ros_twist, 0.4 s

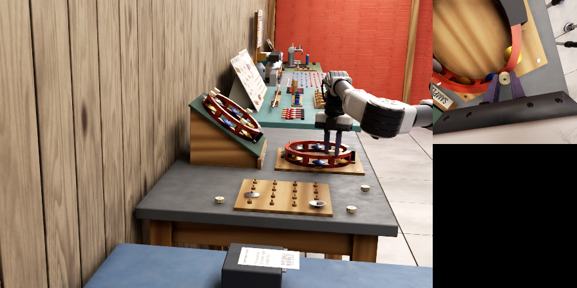R 566 -99 67, 1 -1 -100, -94 35 -1, 22. Base. Camera 797 1612 490, 8 -97 -23, -100 -9 1

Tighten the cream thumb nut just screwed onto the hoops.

twist: {linear: {x: 0.001, y: 0.000, z: 0.000}, angular: {x: 0.01, y: 0.01, z: -1.09}}
gripper: {position: 0.000}
cmd_vel: {linear: {x: 0.000, y: 0.000}, angular: {z: 0.000}}
